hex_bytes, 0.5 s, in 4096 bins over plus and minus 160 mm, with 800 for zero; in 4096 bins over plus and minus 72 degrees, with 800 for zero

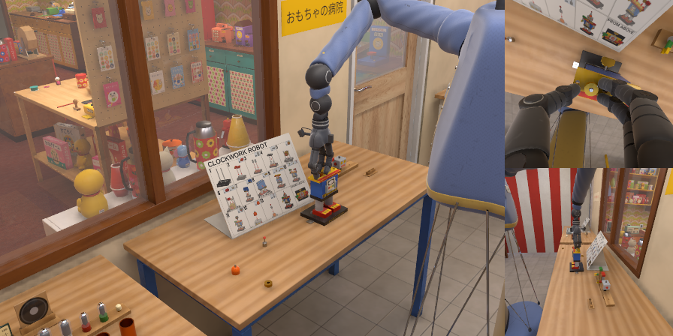R 212 800 1664, -1 100 1, 53 0 85, 30, tips 0 -27 177, 15 25 178, -15 26 178. Base. Camera 1000, -2 42 91, 100 5 0

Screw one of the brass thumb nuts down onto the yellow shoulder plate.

7E78028028007FD259CE3800800800800800800800800800800800800
